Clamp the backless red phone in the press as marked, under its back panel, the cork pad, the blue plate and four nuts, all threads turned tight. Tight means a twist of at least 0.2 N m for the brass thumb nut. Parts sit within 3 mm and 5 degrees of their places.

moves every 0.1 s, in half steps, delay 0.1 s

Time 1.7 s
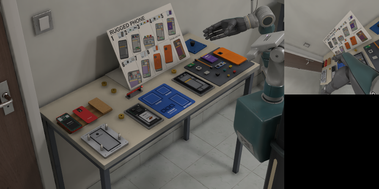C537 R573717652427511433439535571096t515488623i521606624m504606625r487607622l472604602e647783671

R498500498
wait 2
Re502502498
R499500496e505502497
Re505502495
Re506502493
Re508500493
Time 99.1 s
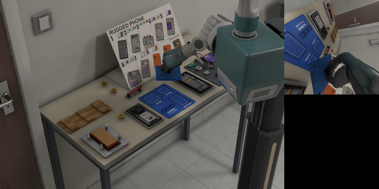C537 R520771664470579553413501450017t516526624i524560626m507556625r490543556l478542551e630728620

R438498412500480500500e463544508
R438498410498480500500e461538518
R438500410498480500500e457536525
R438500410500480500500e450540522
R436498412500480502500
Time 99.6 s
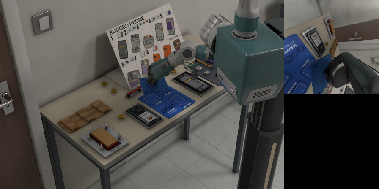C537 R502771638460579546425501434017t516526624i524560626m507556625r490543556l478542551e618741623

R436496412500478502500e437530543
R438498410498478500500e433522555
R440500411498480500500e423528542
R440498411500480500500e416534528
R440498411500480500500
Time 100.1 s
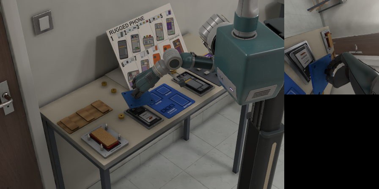C537 R486771617453579539438501422017t516526624i524560626m507556625r490543556l478542551e603748631

R438498410498480500500
R438500410498480500500
R440498413500480500500
R440498413500480500500e406530481
R441498413498480502500e407524475
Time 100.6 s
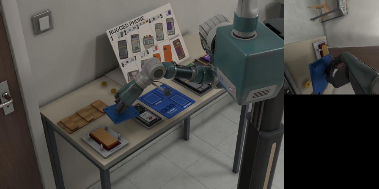C537 R467771591446579529454502411017t516526624i524560626m507556625r490543556l478542551e572759630

R446502418498480502500e417518475
R454508428500482500500e431510477
R467518446500488500500e455506480
R479528465498492500500e479504485
R492526482
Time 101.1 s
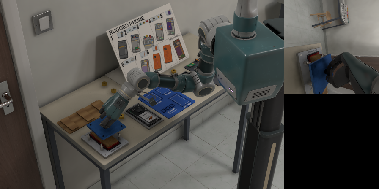C537 R456774575443579522466501406017t516526624i524560626m507556625r490543556l478542551e558762625

R500516492500498502500m498490495
R502510498
hold
R502500498
hold
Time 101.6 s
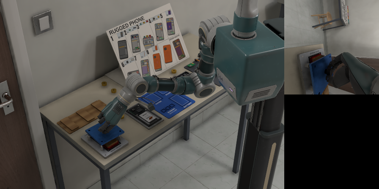C537 R455778574442579521467501406017t516526624i524560626m506556625r490543556l478542551e558763624

hold
hold
hold
R504498501
R506498501
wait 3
R498496498499498496500
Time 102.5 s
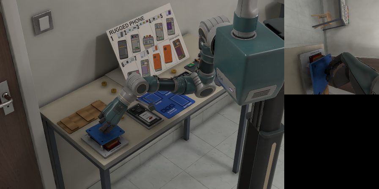C537 R456778574442579521467501406017t516526624i524560626m506556625r490543556l478542551e558763624

R495496495500496492500
R495496497501496494500
R500500498
R504502499t500525492
R504504499
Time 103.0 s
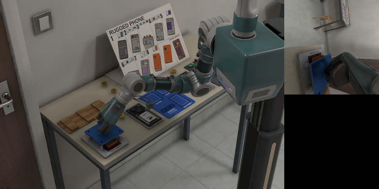C537 R454779574445581519470502405017t516527624i524560626m506556625r490543556l478542551e555762625

R502506498
R502506498
R502508498
R502510498500500498500
R504514499
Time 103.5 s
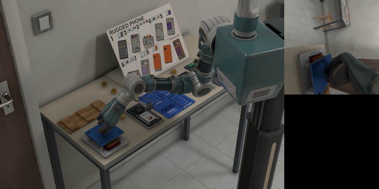C537 R454780573445581519470501405017t515526624i523560626m506556625r490543556l478542551e555762625

R504516501
R504520501
R504520501
R504522501
hold
R504522501t503526491
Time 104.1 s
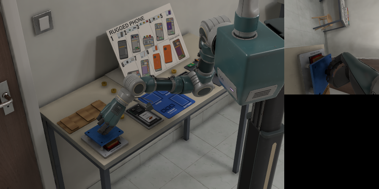C537 R454780573444581518470500405017t514526624i523559625m506556625r490543556l478542551e555762625

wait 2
R504516501
R504508501
R504502501
R504496501
R504494499
R502492498
